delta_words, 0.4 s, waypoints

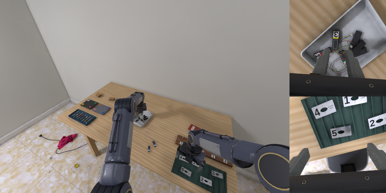R 237 682 320, 0 100 0, 79 0 -62, 110. L -44 737 743, 0 99 17, 98 -3 19, 30. Camera 1603, 0 59 81, 100 0 0

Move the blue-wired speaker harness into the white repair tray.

R near 1 tipaway 0 L right 47 up 34 near 99 tipaway 0
